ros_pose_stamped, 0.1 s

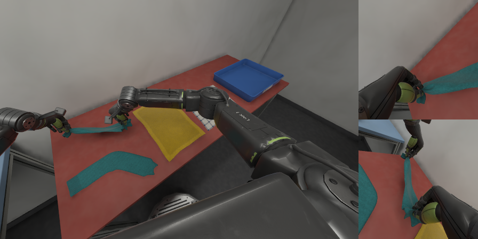R 534 139 118, 2 0 -100, 67 74 1, 0, tips 15 38 125, 21 50 126, 3 49 125, -13 47 121, -28 49 109. L 574 400 115, -1 2 -100, -99 -16 1, 0, tips 15 -41 125, 21 -55 126, 3 -49 125, -12 -47 122, -27 -49 110. Base. Camera 96 -19 609, 59 -19 -78, -30 -96 0
right_pose: {position: {x: 0.5341, y: 0.1390, z: 0.1178}, orientation: {x: 0.358, y: 0.934, z: 0.005, w: 0.007}}
right_gripper: {position: 0.0000}
right_thumb: {thumb_x: 0.0146, thumb_y: 0.0382, thumb_z: 0.1251}
right_index: {index_x: 0.0215, index_y: 0.0502, index_z: 0.1256}
right_middle: {middle_x: 0.0032, middle_y: 0.0485, middle_z: 0.1247}
right_ring: {ring_x: -0.0125, ring_y: 0.0469, ring_z: 0.1212}
right_little: {little_x: -0.0276, little_y: 0.0485, little_z: 0.1094}
left_pose: {position: {x: 0.5739, y: 0.4005, z: 0.1152}, orientation: {x: -0.761, y: 0.648, z: 0.010, w: 0.005}}
left_gripper: {position: 0.0000}
left_thumb: {thumb_x: 0.0148, thumb_y: -0.0412, thumb_z: 0.1250}
left_index: {index_x: 0.0211, index_y: -0.0554, index_z: 0.1264}
left_middle: {middle_x: 0.0034, middle_y: -0.0494, middle_z: 0.1248}
left_ring: {ring_x: -0.0125, ring_y: -0.0469, ring_z: 0.1220}
left_little: {little_x: -0.0271, little_y: -0.0487, little_z: 0.1095}
base: {forward: 0.0000, left: 0.0000, turn_left: 0.000}

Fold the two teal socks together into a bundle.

right_pose: {position: {x: 0.5211, y: 0.1150, z: 0.1415}, orientation: {x: 0.338, y: 0.941, z: 0.004, w: 0.003}}
right_thumb: {thumb_x: 0.0172, thumb_y: 0.0584, thumb_z: 0.1176}
right_index: {index_x: 0.0201, index_y: 0.0384, index_z: 0.1209}
right_middle: {middle_x: 0.0040, middle_y: 0.0444, middle_z: 0.1226}
right_ring: {ring_x: -0.0125, ring_y: 0.0467, ring_z: 0.1211}
right_little: {little_x: -0.0275, little_y: 0.0492, little_z: 0.1094}
left_pose: {position: {x: 0.5401, y: 0.3764, z: 0.1397}, orientation: {x: -0.773, y: 0.635, z: 0.009, w: 0.000}}
left_gripper: {position: 0.0005}
left_thumb: {thumb_x: 0.0171, thumb_y: -0.0616, thumb_z: 0.1176}
left_index: {index_x: 0.0204, index_y: -0.0430, index_z: 0.1218}
left_middle: {middle_x: 0.0042, middle_y: -0.0459, middle_z: 0.1235}
left_ring: {ring_x: -0.0125, ring_y: -0.0473, ring_z: 0.1220}
left_little: {little_x: -0.0270, little_y: -0.0486, little_z: 0.1095}
base: {forward: 0.0000, left: -0.0001, turn_left: 0.000}
